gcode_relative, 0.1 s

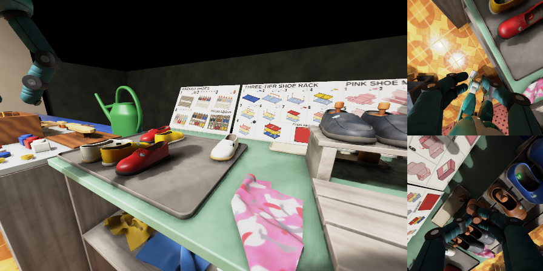R 530 -550 281, 3 5 -100, -97 -24 -4, 8, tips 0 -13 144, 12 13 146, -12 11 146. L 380 248 207, 1 0 -100, 43 -90 0, 24, tips 0 21 146, 12 -20 146, -12 -20 146. Base. Head 0 15. Camera 189 0 202, 97 0 -26, 0 -100 0

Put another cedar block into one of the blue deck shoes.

T1 G91 G1 X-0.8 Y-0.5 Z0.9 A0.0 B0.0 C0.0 S0.0
T2 G91 G1 X0.0 Y0.0 Z0.0 A0.0 B0.0 C0.0 S24.7
